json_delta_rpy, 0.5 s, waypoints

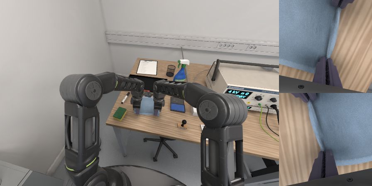R 530 0 16, 0 0 -100, 99 10 0, 4. L 513 132 16, 0 0 -100, -99 -11 0, 4. Camera 52 18 680, 70 15 -70, 21 -98 0

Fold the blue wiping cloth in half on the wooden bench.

{"right": {"position": {"x": 9.0, "y": -0.3, "z": 21.4}, "rotation": {"roll": -0.3, "pitch": -0.4, "yaw": 0.1}}, "left": {"position": {"x": 9.6, "y": 1.4, "z": 21.9}, "rotation": {"roll": -0.2, "pitch": 0.1, "yaw": -0.3}}}
